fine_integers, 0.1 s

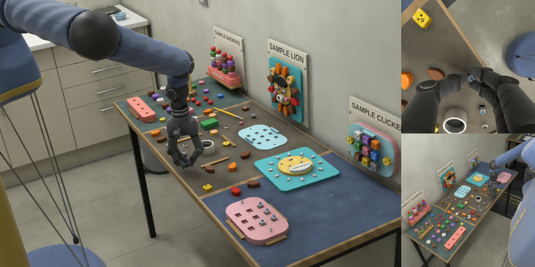R 369 -660 846, 0 0 -100, -51 86 0, 1, tips 0 -12 176, 15 11 178, -15 13 178. Base. Camera -620 -1881 1735, 59 67 -45, 71 -70 -11
36904,-65972,84572,8346,-30261,-43,93,0,-1169,17646,1517,1089,17824,-1517,1258,17765,0,0,0

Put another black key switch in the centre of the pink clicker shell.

36715,-67375,87412,8336,-30229,-49,0,0,-431,17341,1517,518,17607,-1517,722,17555,-1,1,0
